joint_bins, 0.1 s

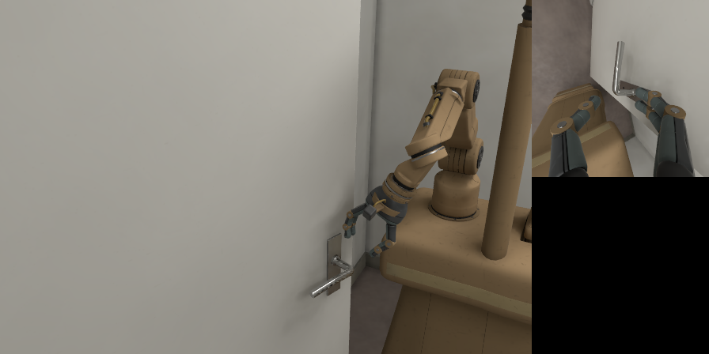R joints -90 24 87 -51 75 89, 159 360 1121, 45 12 -89, 89 -16 43, 45, tips 0 -33 123, 10 26 124, -10 26 124. Torso joints 538. Camera -165 1232 1739, 47 -76 -46, -86 -51 -4

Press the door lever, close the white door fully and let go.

132 133 123 131 123 114 84 128 129 128 128 127 128 128 127 128 128
